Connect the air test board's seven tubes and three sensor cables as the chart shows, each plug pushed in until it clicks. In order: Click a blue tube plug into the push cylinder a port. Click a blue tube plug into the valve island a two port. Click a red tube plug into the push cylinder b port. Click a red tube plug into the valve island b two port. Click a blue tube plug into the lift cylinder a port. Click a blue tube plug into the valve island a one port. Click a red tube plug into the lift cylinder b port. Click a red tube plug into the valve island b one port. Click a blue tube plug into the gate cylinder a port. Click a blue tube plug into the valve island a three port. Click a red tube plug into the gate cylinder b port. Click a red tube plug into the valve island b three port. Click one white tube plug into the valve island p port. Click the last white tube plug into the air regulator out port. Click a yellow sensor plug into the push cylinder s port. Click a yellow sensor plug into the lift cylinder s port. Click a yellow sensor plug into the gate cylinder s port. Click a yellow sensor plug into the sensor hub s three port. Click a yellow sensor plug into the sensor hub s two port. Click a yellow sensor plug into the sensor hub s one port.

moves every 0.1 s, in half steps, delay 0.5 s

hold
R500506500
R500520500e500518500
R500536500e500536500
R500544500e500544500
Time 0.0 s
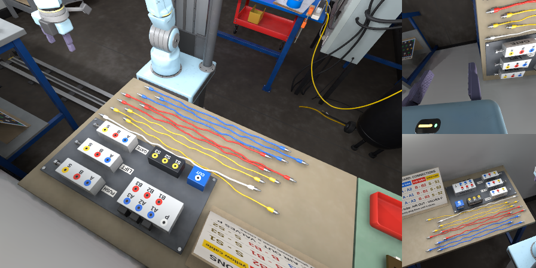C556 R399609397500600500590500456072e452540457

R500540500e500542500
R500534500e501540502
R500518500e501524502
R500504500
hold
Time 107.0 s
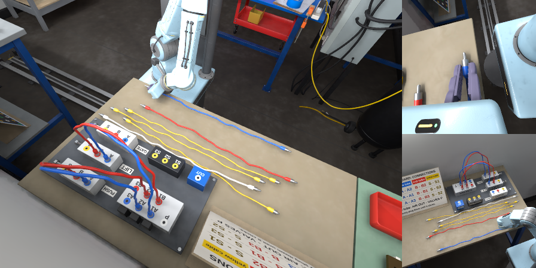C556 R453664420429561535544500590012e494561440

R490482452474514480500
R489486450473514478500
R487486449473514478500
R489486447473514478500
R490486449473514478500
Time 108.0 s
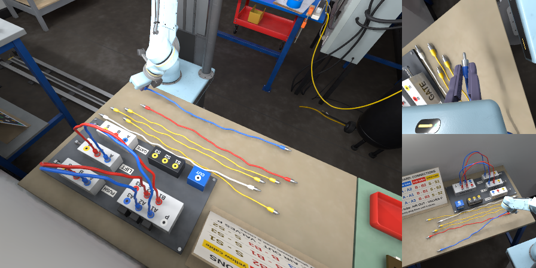C556 R450649400461591515566516573012e472551456

R487482449473516478500
R487482449473514478500
R489482447473514478500
R489482447473514478500
R488482446473514478500e498502484
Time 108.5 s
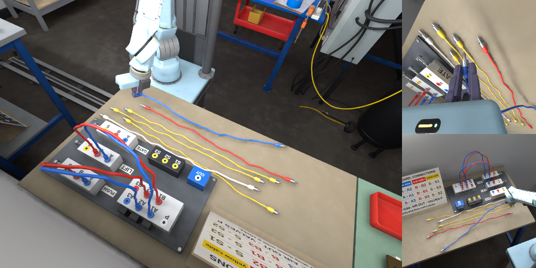C556 R447645387478598497578519560012e469551456

R489484447473514478500e498504481
R494488444474514480500
R495494440475514479500
R503504436478510482500
R508512433479510483500
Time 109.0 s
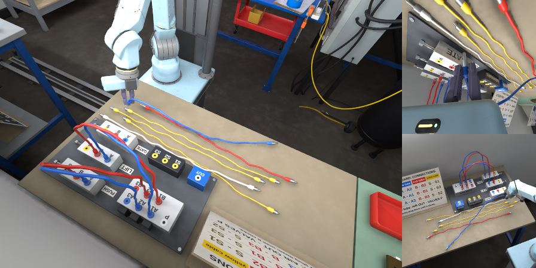C556 R444639371498596471590515542012e466551454

R511520443484508487500
R510520458491506492500
R509516475495502497500
R504512489496500498500
R503508498
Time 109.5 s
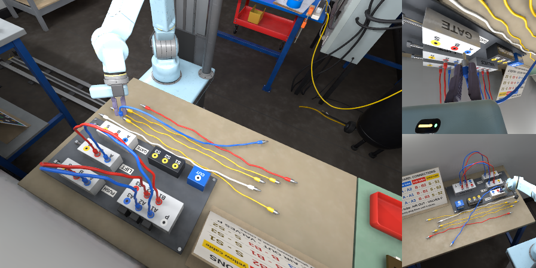C556 R442637357509587451596506528012e465553446

hold
R501502502
hold
R500500500
hold
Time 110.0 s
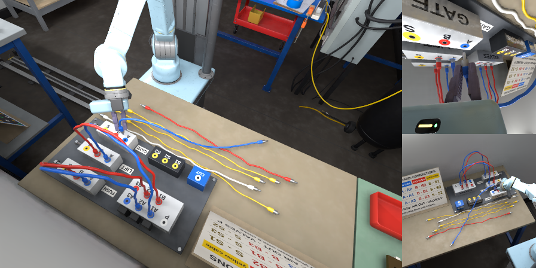C556 R443641345513580441597501523012e464556438

R500500497
R502504493499502498500
R503508490496502495500
R503510490495500497500
R501510494
R500512497
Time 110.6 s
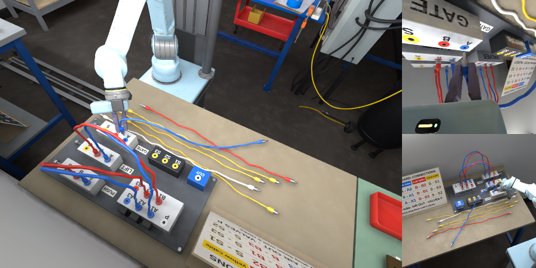C556 R444642345513579441597501523012e464557438

R500514500
R500516500
R500518500
R500522500
R500524500
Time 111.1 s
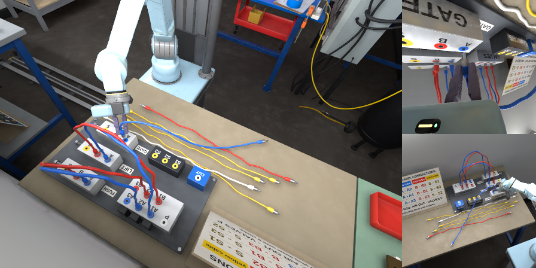C556 R444644343514578439597500522012e463557436

R500522500
R500524500
R500520500
hold
hold
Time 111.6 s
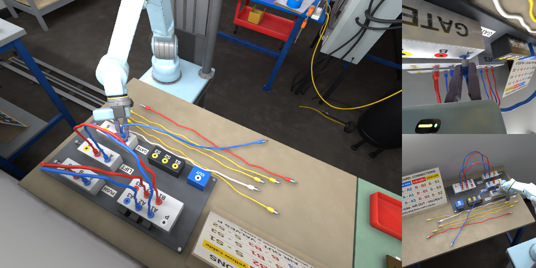C556 R444648342514577438597500522012e462558433

hold
hold
hold
R500508500503500500515
R500502500502500499509
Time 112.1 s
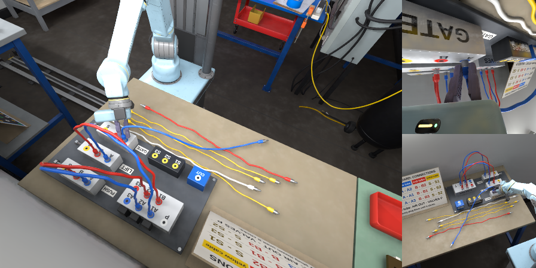C556 R444650342514576437597500522012e461559432

R499496498
hold
R500496503
R499492511500500500503
R497486522
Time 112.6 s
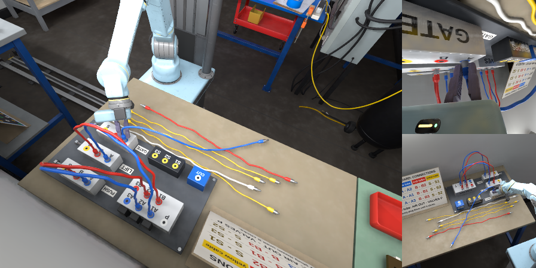C556 R444650343514577437597500523015e461559432

R495482535502502499504
R490476546506506498500
R490470552511508494500
R496470549515510490500
R504476543520516487500
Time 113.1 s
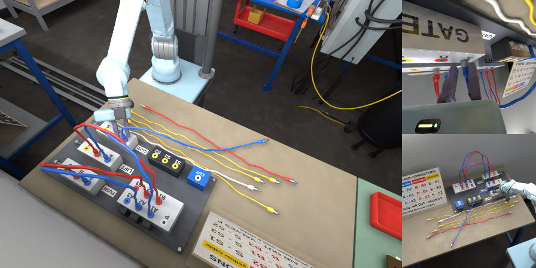C556 R444649343515577438597500523022e461558434

R521486532524518486500
R538494519526520484503
R556502506528520483500
R570508498528520483500
R576510493526520484500e537510476
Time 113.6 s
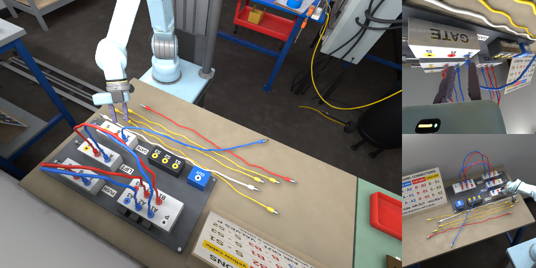C556 R442642356515580442598494516026e462554446

R580512495526520484500
R580510495526520484500
R577510495528520483500
R577510495526520482500
R579510493525520483500
